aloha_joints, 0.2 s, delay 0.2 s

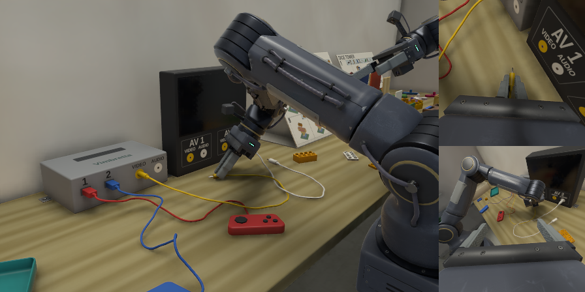R joints 5 -10 -2 128 53 59 90, 343 -100 270, 29 86 -42, 85 -44 -30, 110. L joints 4 62 36 86 91 -85 131, 565 162 17, 24 54 -81, 91 -41 -1, 12. Torso joints 427. Camera -126 736 365, 74 -61 -29, -63 -77 1
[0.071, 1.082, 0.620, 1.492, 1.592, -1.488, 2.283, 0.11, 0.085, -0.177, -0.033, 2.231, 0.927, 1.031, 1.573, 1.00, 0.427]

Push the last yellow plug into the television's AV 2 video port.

[0.065, 1.036, 0.640, 1.512, 1.604, -1.488, 2.240, 0.00, 0.085, -0.177, -0.033, 2.231, 0.927, 1.032, 1.573, 1.00, 0.427]
